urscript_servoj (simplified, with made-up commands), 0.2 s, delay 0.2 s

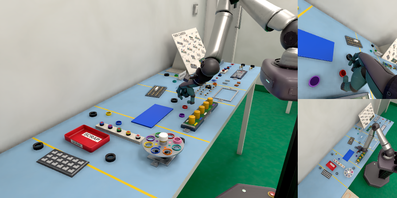R joints 45 65 39 124 44 -61 -36, 451 -110 31, 3 -2 -100, 71 -71 3, 22, tips 16 21 107, 16 73 108, 6 44 74, -10 40 66, -21 39 59. Torso joints 759. Base. Camera 420 962 517, 18 -90 -41, -98 -19 0
servoj([0.7827, 1.1374, 0.6779, 2.1677, 0.7688, -1.0615, -0.6309])
rq_move(196)
set_thumb([0.016, 0.021, 0.107])
set_index([0.016, 0.073, 0.108])
set_middle([0.006, 0.044, 0.074])
set_ring([-0.010, 0.040, 0.066])
set_little([-0.021, 0.039, 0.059])
set_torso([0.759])
set_base([0.000, 0.000, 0.0000])

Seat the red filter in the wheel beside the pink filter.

servoj([0.7593, 1.2234, 0.6314, 2.1318, 0.6974, -1.0870, -0.5860])
